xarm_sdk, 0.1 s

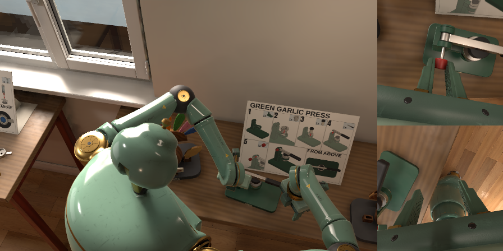R 452 -228 178, 1 0 -100, -37 -93 0, 60. L 421 -13 134, 38 17 -91, 41 -91 0, 18. Base. Camera -146 -422 1350, 40 47 -79, 73 -68 -3
right.set_servo_cartesian([451.9, -227.7, 178.1, -179.9, -0.4, -21.5])
right.set_gripper_position(465)
left.set_servo_cartesian([421.0, -12.8, 133.5, -179.7, -24.8, 23.9])
left.set_gripper_position(141)
base.move(0.0, 0.0, 0.0)

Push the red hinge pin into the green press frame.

right.set_servo_cartesian([451.9, -227.6, 178.2, -179.8, -0.5, -21.5])
left.set_servo_cartesian([425.8, -10.4, 133.1, -179.7, -24.8, 23.9])
left.set_gripper_position(0)
base.move(0.1, 0.2, 0.0)
